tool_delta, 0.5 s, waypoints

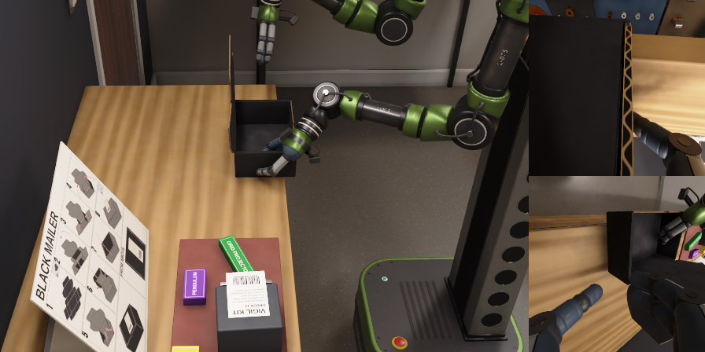R 6 914 1674, -12 78 -62, 12 -61 -79, 30, tips 0 -24 146, 12 23 147, -12 23 147. L 6 1047 1352, -71 71 3, -2 2 -100, 4, tips 0 11 143, 12 -11 145, -12 -10 144. Base. Camera 1974, 1 62 78, 100 -1 0

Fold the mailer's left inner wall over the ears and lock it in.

R500500501500500500500t500499500i500500500m500500500 L503503502500499500496t500485493i500511495m500510496 B520560499
